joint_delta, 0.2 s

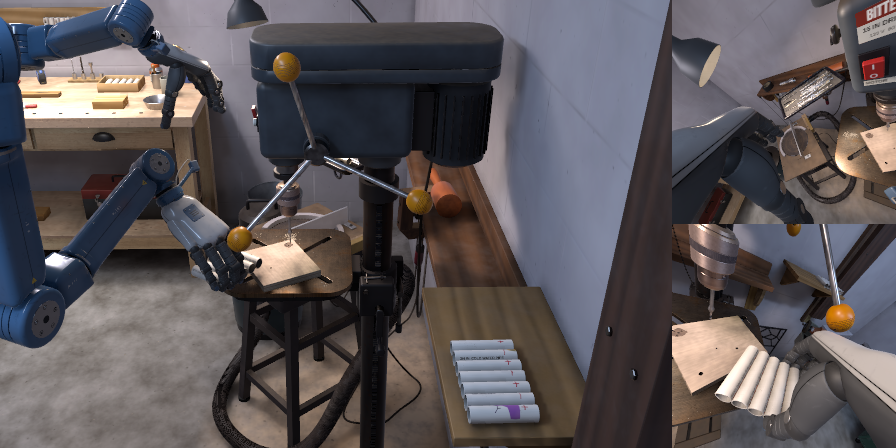R joints -6 -1 -24 114 -44 -109 93, 511 -191 58, 11 -1 -99, 13 -99 2, 93, tips 21 12 177, 30 127 178, 6 125 178, -18 121 173, -39 125 155. L joints 61 34 -68 123 35 -98 73, 660 66 341, 0 0 -100, -100 0 0, 136, tips 21 16 175, 30 -149 177, 6 -149 178, -18 -150 173, -40 -147 146. Torso joints 765. Camera -268 -1356 934, 62 62 -48, 70 -71 -1

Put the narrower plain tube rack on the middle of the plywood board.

R555503493460531498490485t501526498i498480500m500493499r501500500 L500500500501500500501500
